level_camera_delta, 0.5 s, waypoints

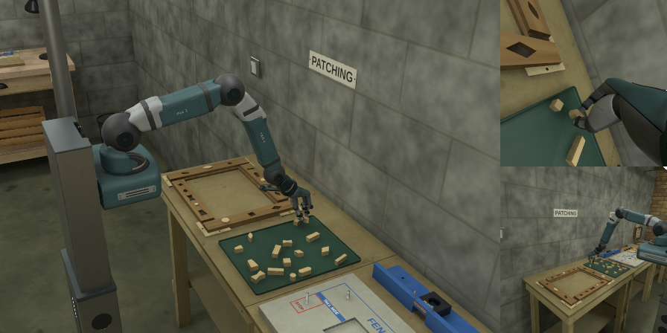R 203 1018 1586, 23 95 -23, 71 0 70, 3, tips 15 33 125, 16 59 126, 6 44 68. Base. Camera 1073, 0 46 89, 100 0 0

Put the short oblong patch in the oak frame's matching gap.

R400487677503469504497t500505499i501495499m500500501 B500500500
